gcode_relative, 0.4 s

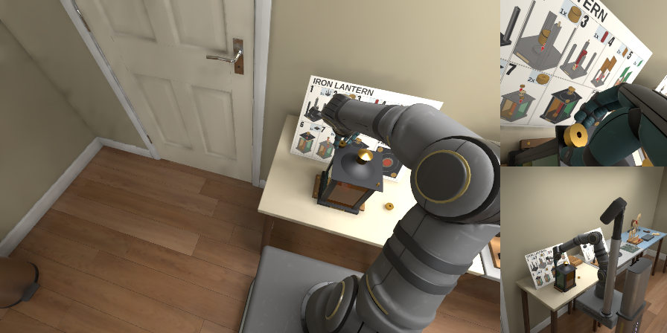R 529 29 197, -1 0 -100, 73 -68 0, 33, tips 12 16 104, 20 62 105, 6 62 105. Base. Head 16 56. Camera 8 179 748, 54 15 -83, 28 -96 0

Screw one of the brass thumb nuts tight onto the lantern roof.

G91 G1 X-2.0 Y0.7 Z-2.7 A0.4 B0.7 C43.6 S33.0
